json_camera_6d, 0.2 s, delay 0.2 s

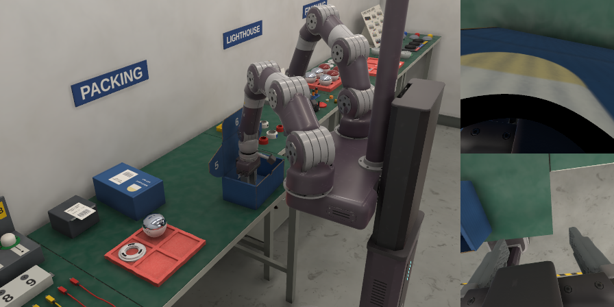R 255 -101 1763, 3 88 48, 52 -42 74, 94. L 69 124 1614, 3 88 47, 53 -41 74, 41. Base. Camera 911, -3 -88 -47
{"right": {"position": [0.255, -0.101, 1.763], "rotation": [-0.852, -0.228, 0.471, 0.522, -0.420, 0.742], "gripper": 0.094}, "left": {"position": [0.069, 0.124, 1.614], "rotation": [-0.849, -0.229, 0.477, 0.528, -0.414, 0.741], "gripper": 0.041}, "base": [0.000, 0.000, 0.000]}

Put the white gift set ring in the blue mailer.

{"right": {"position": [0.255, -0.101, 1.764], "rotation": [-0.852, -0.229, 0.471, 0.522, -0.421, 0.741], "gripper": 0.094}, "left": {"position": [0.068, 0.115, 1.608], "rotation": [-0.848, -0.229, 0.477, 0.528, -0.414, 0.741], "gripper": 0.056}, "base": [0.000, 0.000, 0.000]}
